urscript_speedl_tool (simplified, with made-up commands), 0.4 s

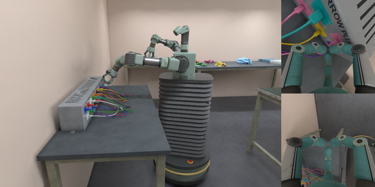R 78 219 1997, -31 93 21, 77 38 -52, 13, tips 0 -14 132, 12 7 132, -13 8 133. L -321 382 1557, -59 81 -1, -81 -59 -1, 6, tips 0 11 132, 10 -6 133, -10 -6 133. Base. Camera 487, 0 30 95, 100 2 0

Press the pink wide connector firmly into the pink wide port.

right: speedl(in_tool([0.000, 0.000, 0.000, 0.00, 0.00, 0.00]), a=5)
right: rq_move(232)
right: set_thumb([0.000, 0.000, 0.000])
right: set_index([0.000, 0.000, 0.000])
right: set_middle([0.000, 0.000, 0.000])
left: speedl(in_tool([0.001, 0.005, 0.002, 0.00, 0.00, 0.00]), a=5)
left: rq_move(254)
left: set_thumb([0.000, -0.014, 0.000])
left: set_index([-0.012, 0.006, 0.000])
left: set_middle([0.013, 0.007, 0.000])
set_base([0.000, 0.000, 0.000])
